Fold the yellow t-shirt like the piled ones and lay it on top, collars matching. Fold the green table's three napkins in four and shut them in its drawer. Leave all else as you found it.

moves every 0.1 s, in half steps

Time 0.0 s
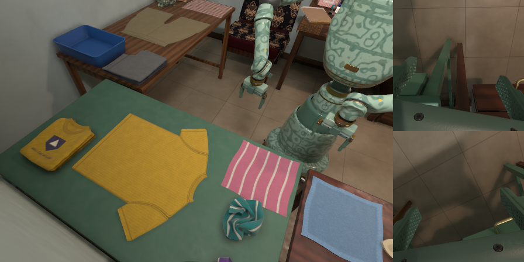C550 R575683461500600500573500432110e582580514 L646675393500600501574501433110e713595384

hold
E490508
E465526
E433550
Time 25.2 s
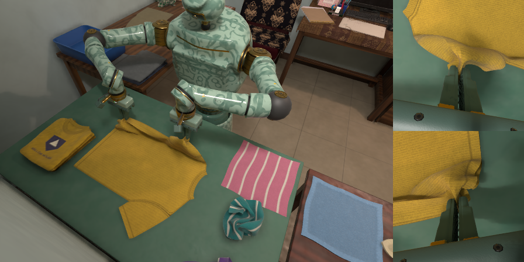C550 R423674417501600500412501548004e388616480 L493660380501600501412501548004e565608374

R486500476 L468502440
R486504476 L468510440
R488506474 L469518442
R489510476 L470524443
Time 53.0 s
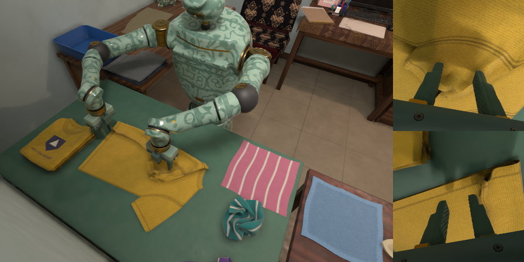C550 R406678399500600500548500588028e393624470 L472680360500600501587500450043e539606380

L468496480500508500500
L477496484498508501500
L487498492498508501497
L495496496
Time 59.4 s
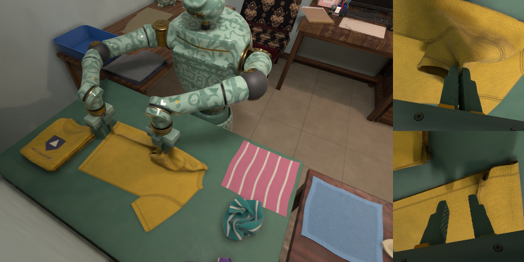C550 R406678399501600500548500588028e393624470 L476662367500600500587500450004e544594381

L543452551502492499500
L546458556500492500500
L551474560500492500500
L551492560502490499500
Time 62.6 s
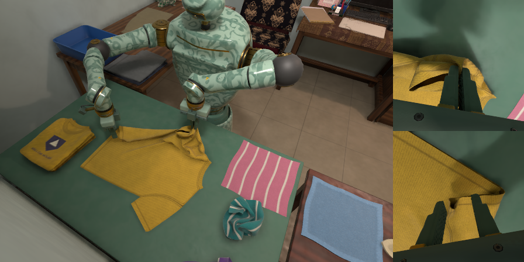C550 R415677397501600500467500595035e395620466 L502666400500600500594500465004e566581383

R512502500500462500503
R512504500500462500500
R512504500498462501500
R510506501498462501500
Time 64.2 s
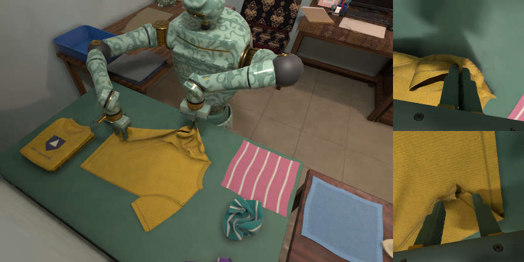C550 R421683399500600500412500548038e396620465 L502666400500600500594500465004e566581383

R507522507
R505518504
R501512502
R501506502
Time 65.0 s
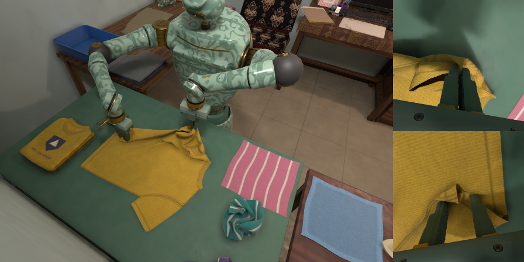C550 R422688400500600500412500548031e396623465 L502666400500600500594500465004e566581383

hold
hold
R501498502500500500492
hold
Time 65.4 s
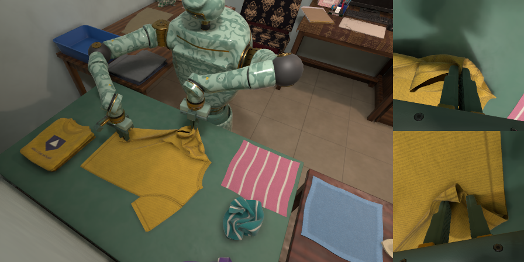C550 R422687400500600500412500548023e396623465 L502666400500600500594500465004e566581383

R501500502500500500503
hold
R500500500500500500490
R500498500500500500490
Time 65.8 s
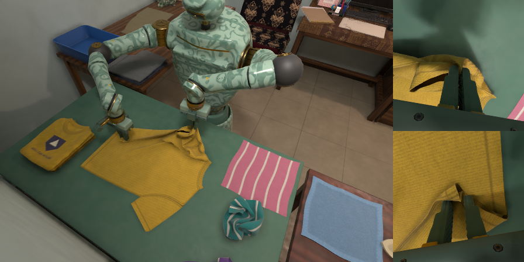C550 R422688400500600501412500548016e396623465 L502666400500600500594500465004e566581383

hold
hold
R501500502500500500494
hold
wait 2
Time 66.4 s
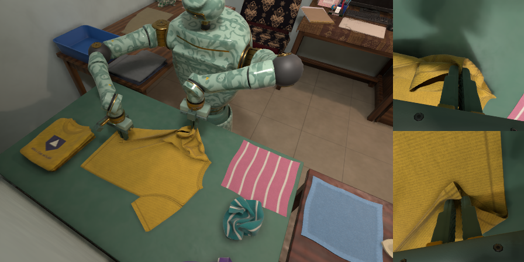C550 R423687400500600501412500548010e396623465 L502666400500600500594500465004e566581383

R500498500500500500495
R500498500500500500495
hold
R501500502
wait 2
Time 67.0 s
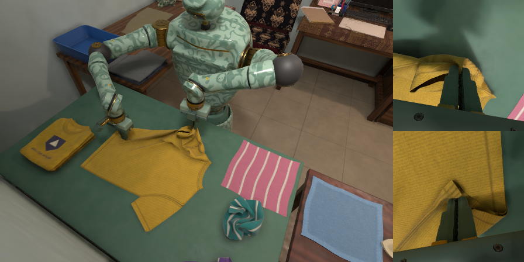C550 R423687400500600501412500548002e396622465 L502666400500600500594500465004e566581383

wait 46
R499498503
R499488506
R498476508
R500464514
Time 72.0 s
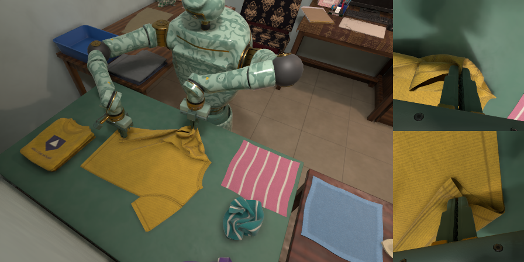C550 R422684401500600501412500548002e395621466 L502666400500600500594500465004e566581383

R503462519
R503474515
hold
hold
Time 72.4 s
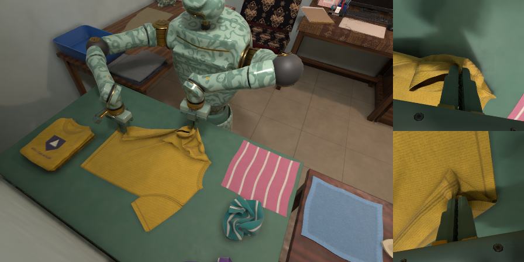C550 R423680403500600500412500548002e394618468 L502666400500600500594500465004e566581383

R501500502
hold
hold
R502494506 L502500503500502500500
R504484514 L504502507
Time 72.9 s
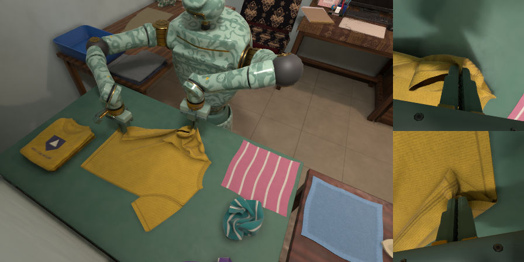C550 R423680404500600501412500548002e393618468 L502666400500600500593500464004e566581383

R508476523 L505504511500504500500
R509474528 L507504514500506500500
R511474531 L507506514500506500500
R513476534 L507506514500506500500
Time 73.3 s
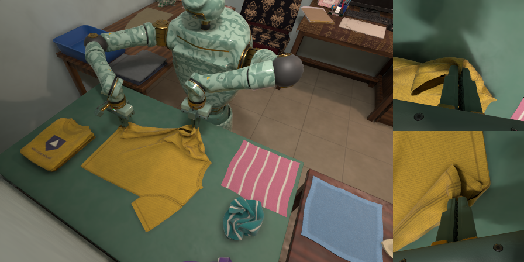C550 R425675409500600500412500548002e391616472 L503667402500600500592500461004e566582383

R515482538 L508508516500506500500
R516488539 L508508516500506500500
R518496541 L508510516
R520502544 L508510516500502500500
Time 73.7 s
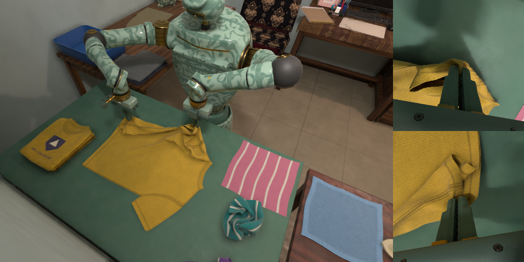C550 R428673417500600500412500547002e389615477 L505669405500600500590500457004e566582383

R521506546 L508510519500504500500
R524508547 L508510519
R522510545 L508510516500504500500
R524510544 L507512514
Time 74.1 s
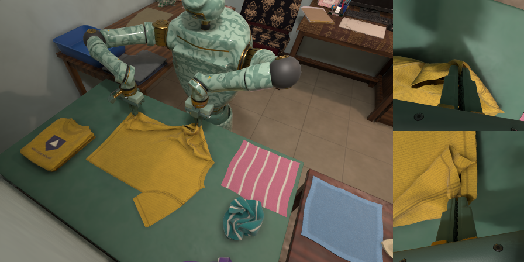C550 R433674427500600500412500548002e387616482 L507672409500600500589500455004e565583382

R522512541 L507512514500502500500
R521514539 L507510514500502500500
R519514536 L506510513500504500500
R516514532 L506510513
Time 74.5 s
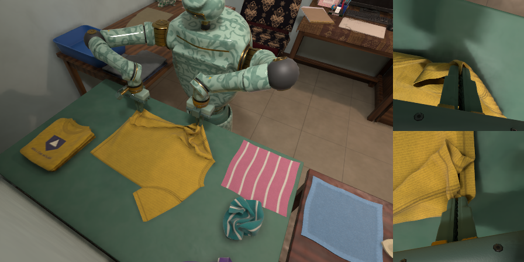C550 R437677435500600501412500548002e386618485 L508674411500600500588500453004e564584382

R516512528 L505508511500502500500
R514510524 L505506508
R508506516 L503504505500502500500
R504504507
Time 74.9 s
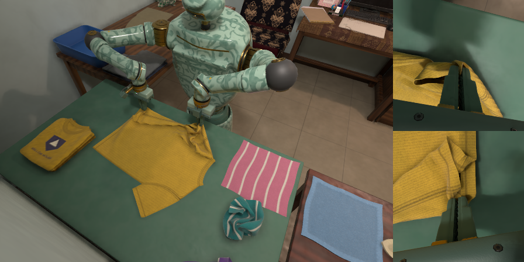C550 R439680440500600501412500548002e385620486 L509676413500600500588500452004e563585382

hold
hold
hold
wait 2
R500496500500504500500 L498488494
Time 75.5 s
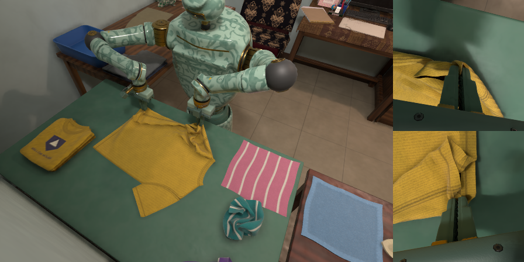C550 R440680440500600501412500548002e385620486 L509676413500600500588500452004e563585382

R500494500500506500500 L495476489
R500492500500508500500 L492468481
R500494500500508500500 L490468478
R499494498500510500500 L487468473
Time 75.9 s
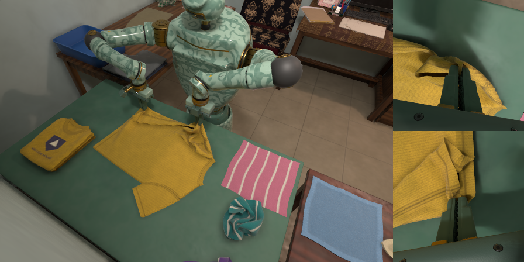C550 R439679439500600501415500553002e385620486 L507670409500600500588500452004e566582383

R499492498500510500500 L485470469
R499492496500512500500 L484472461
R499492496500512500500 L481474457
R498494494500512500500 L478478452
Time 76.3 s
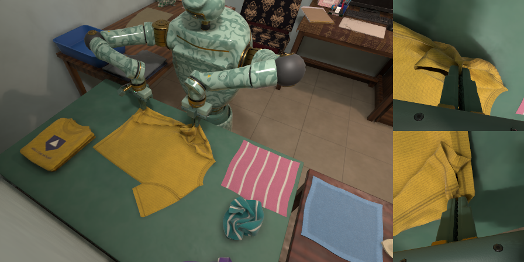C550 R439677438500600501420500560002e385620486 L503664400500600500588500452004e568581383

R496494491498514501500 L476484449
R494494487500514500500 L473494448
R492494484500514500500 L473506448
R491496482500514500500 L474518450
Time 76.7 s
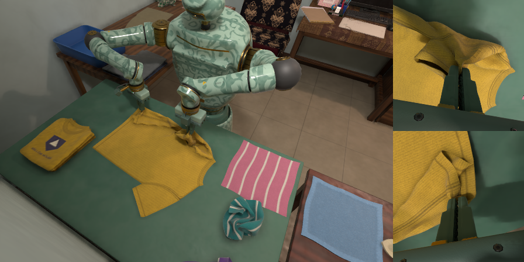C550 R438676435500600501427500568002e386620485 L497664389500600501588500452004e565584382

R491500482500514500500 L473526451
R491504482500514500500 L474530453
R490510481498512501500 L476534456
R490514481498512501500 L477534462
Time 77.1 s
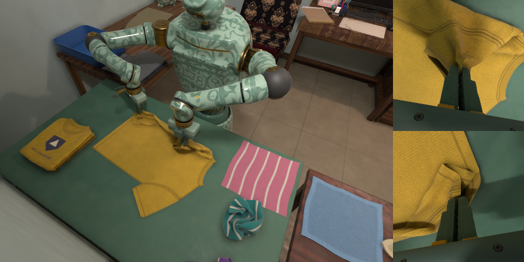C550 R435678431500600500433500575002e386621483 L492671379500600501587500452004e560590379

R488516482500512500500 L480534465
R489516483500512500500 L482534469
R490516485500512500500 L484536472
R492516488498510501500 L486534476
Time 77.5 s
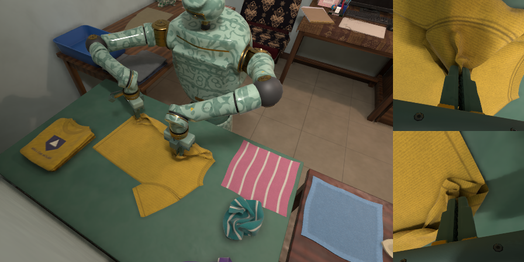C550 R433682427500600501440499580002e387623482 L488678373500600500588500452004e556597378

R493516490497508499500 L487532480
R495514492499508498500 L489530483
R495512492500508500500 L490526485
L495514492
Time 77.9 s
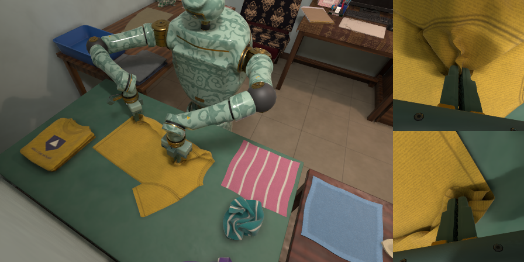C550 R432685425500600500445500583002e387625482 L485684369500600500587500452004e552602377

R500502500 L499504498
R501500502
hold
hold
R503492508500488500500 L501500502
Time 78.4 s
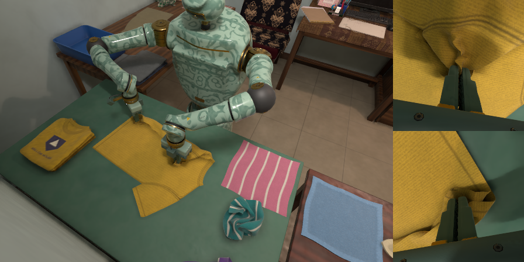C550 R432685425500600500445500583002e387625481 L485685369500600500587500452004e552603377

R505488516500476500500 L501502502
R507490522500470500500e497482507 L501504502
R509496525500468500500 L500504500
R509504525500468500500 L500504500
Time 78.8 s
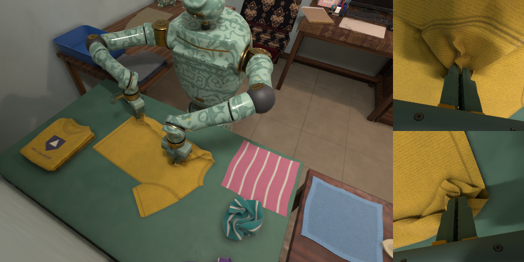C550 R433683429500600500429500571002e386622483 L485686369500600500588500452004e552603377

R507510522500472500500
R504514517500478500500 L501502502
R502514511500484500512 L501504502500500500510
R497510507
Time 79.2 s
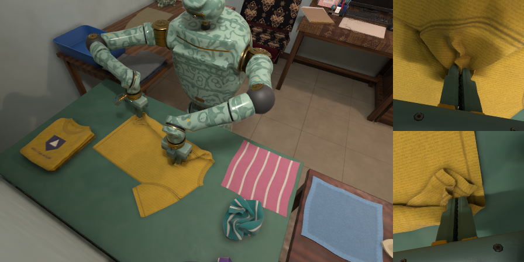C550 R434686433500600500418500558004e386623485 L485686369500600500587500452011e552604377

R492506505500496500524 L500502500500500500517
R487502506
R486500507500500500516 L501500502500500500516
R485498510
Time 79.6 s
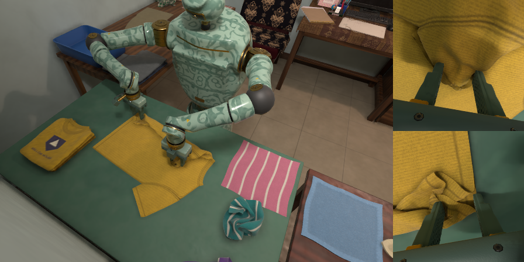C550 R432687434500600500417500556044e385623488 L485687369500600500587500452044e552604377

R487496509 L500496500
R489488505 L499488498
R494476499 L499476498
R499458498 L500458500
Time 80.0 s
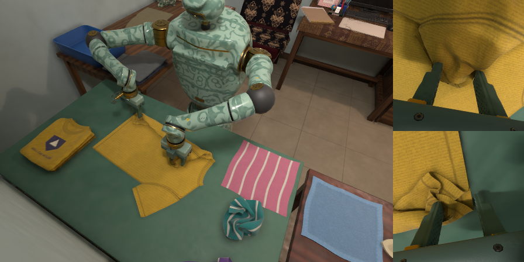C550 R429685435500600500417500556044e384622490 L485685369500600500588500452044e552603377

R500448500500500500503 L500446500500500500503
R501462502 L500462500
L501486502
hold
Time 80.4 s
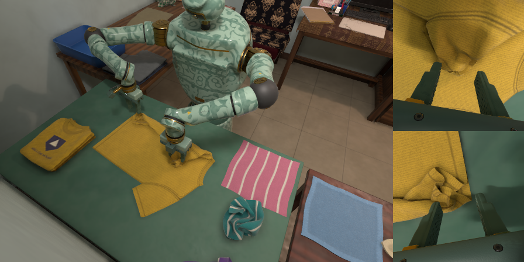C550 R429677435500600500417500556047e384618490 L485677369500600500587500452047e553599378

hold
hold
L500498500
hold
hold
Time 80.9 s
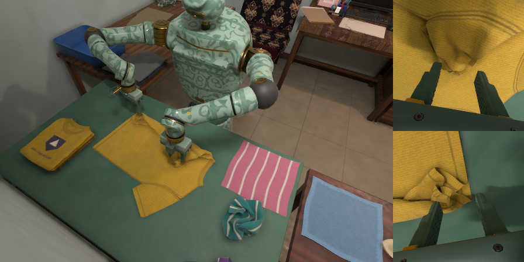C550 R429678435501600500417500556047e384618490 L485677368500600500587500452047e553599378

hold
R508508483500500500483 L498510494500500500487
R515516464500500500478 L494520487500500500483
R516526458 L492530484
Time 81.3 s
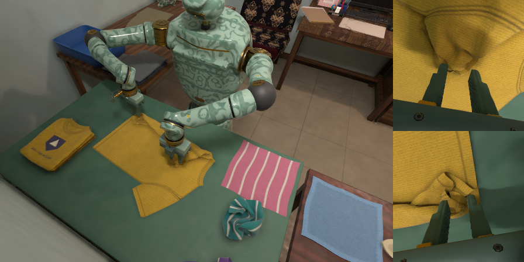C550 R431680430501600500417500556025e385619486 L484680367500600501588500452030e552601377

R511528466 L492530484
R507528481 L495526492
R503526493 L499520498
R501516502 L501512502e496500501
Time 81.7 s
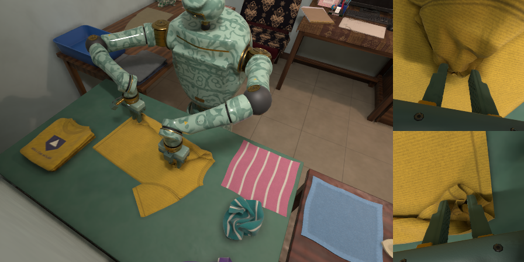C550 R432686426501600500417500556025e387623481 L483686365500600501588500452030e550605377

hold
hold
hold
R500498500500500500493 L500500500500500500490
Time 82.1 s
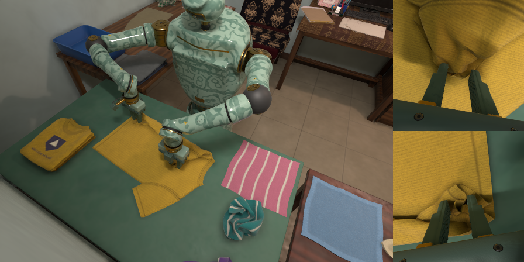C550 R432686426500600500417500556025e387623481 L483686365500600500587500452028e549604377

L500500500500500500490
L501498502500500500504
L501498502
hold
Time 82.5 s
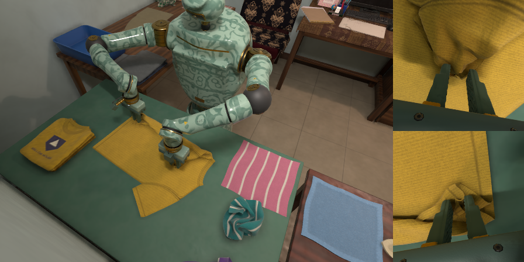C550 R432686426501600500417500556018e387623481 L483686365500600500587500452024e549604377

R501500502500500500497 L500500500500500500490
L501498502500500500490
L501498502500500500490
L501498502500500500503
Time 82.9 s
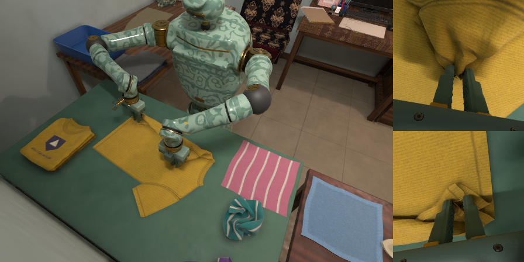C550 R432686426501600500417500556015e387623481 L483686365500600500587500452014e550604377

R500498500500500500495 L500500500500500500496
hold
hold
L501498502
R501500502500500500495 L501498502500500500495
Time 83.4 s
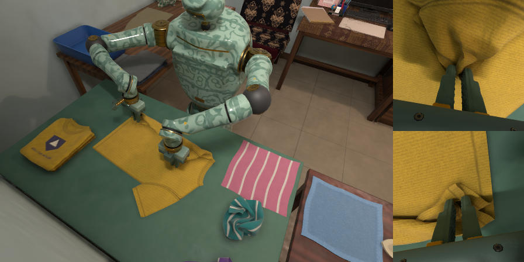C550 R432686426501600500417500556010e387623481 L483686365500600501587500451010e549604377

R501500502500500500495 L501498502498500501495
hold
hold
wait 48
R500496500 L500498500
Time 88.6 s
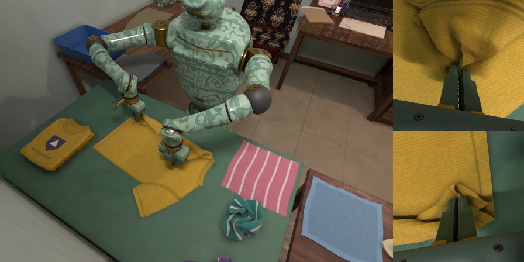C550 R432686426501600500417500556003e387623481 L483686365500600500587500451004e550604377

R496490501500502500500 L498490497
R490482499500506500500 L494480494
R483480499498508501500 L491478489
R477482498500510500500 L486482485
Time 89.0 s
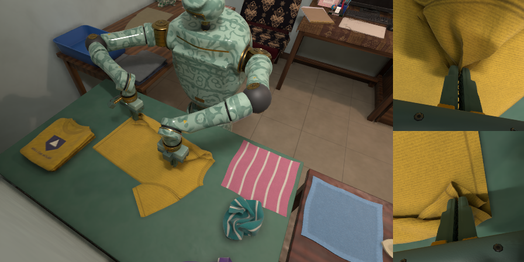C550 R430683426500600500419500559003e386622483 L482683364500600500587500452004e549603377

R472488497500512500500 L483488482
R469496496501514502500 L482496480
R470502498501514502500 L484502479
R473506499500512500500 L486508483
